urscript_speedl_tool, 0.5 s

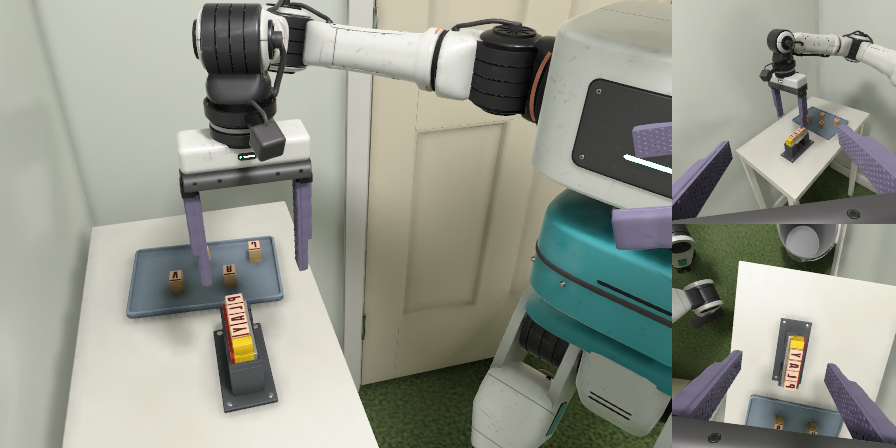R -94 413 537, -1 100 0, -96 -1 -27, 100. L 215 198 356, -82 37 43, 47 0 88, 128. Base. Camera 614, 0 55 83, 100 0 0

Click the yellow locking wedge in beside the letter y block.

halt
